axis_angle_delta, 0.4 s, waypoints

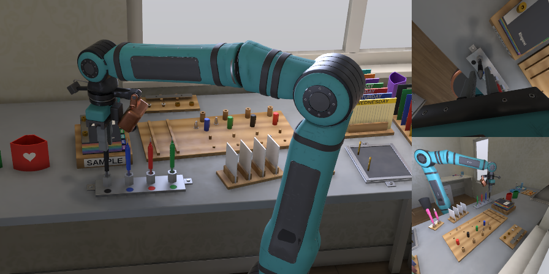R 198 445 135, 0 -1 -100, 100 -7 0, 20. Camera -1189 -23 1047, 84 13 -52, 17 -98 3

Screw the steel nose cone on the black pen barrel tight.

position: 0.0 0.0 0.2; rotation: 0.00 0.01 1.00 28.3
